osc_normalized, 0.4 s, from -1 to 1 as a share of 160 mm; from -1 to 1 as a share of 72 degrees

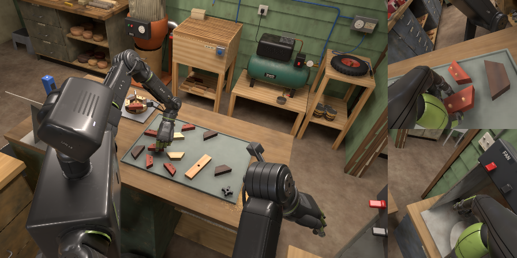R 490 -197 430, 0 0 -100, 100 0 0, 96, tips 15 -12 123, 21 106 124, 4 106 125, -13 107 122, -28 104 102. L 250 452 41, -22 5 -98, 23 97 -1, 13, tips 15 -28 124, 15 -67 125, 7 -44 69, -10 -40 61, -20 -39 55. Base. Camera 185 -458 991, 18 72 -67, 98 -19 7

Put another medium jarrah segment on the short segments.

[0.000, 0.000, 0.000, 0.000, 0.000, 0.000, -1.00, 0.000, 0.000, 0.000, 0.000, 0.000, 0.000, 0.000, 0.000, 0.000, 0.000, 0.000, 0.000, 0.000, 0.000, 0.000, -0.202, 0.231, 0.407, 0.004, 0.001, -0.159, 1.00, 0.000, 0.000, 0.000, 0.000, 0.000, 0.000, 0.001, -0.001, -0.023, 0.001, -0.005, -0.022, -0.005, -0.001, -0.013, 0.000, 0.000, 0.000]
